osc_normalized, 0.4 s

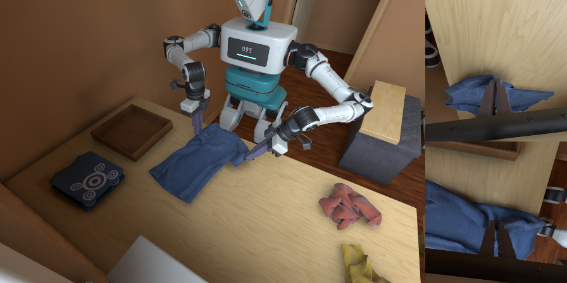R 539 -9 82, 0 1 -100, -100 -3 0, 7. L 528 224 52, 21 -54 -82, 93 36 0, 4. Base. Camera 1072 401 690, -59 -38 -71, -54 84 0

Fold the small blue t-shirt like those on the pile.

[-0.003, -0.222, -0.011, 0.074, 0.003, -0.001, 0.88, -0.067, 0.148, 0.021, 0.053, 0.019, -0.136, 0.97, 0.000, 0.000, 0.000]
